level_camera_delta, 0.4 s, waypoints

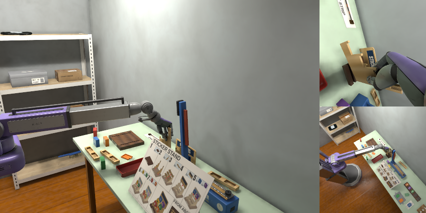R 50 639 1326, 30 85 -44, 64 16 75, 1, tips 16 41 122, 21 59 122, 4 54 123, -12 51 119, -28 53 107. Base. Camera 797, 0 31 95, 100 -1 0

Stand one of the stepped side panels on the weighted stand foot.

R439494574494470505499t500518492i500489497m500493497r501498499l500500501 B500500500
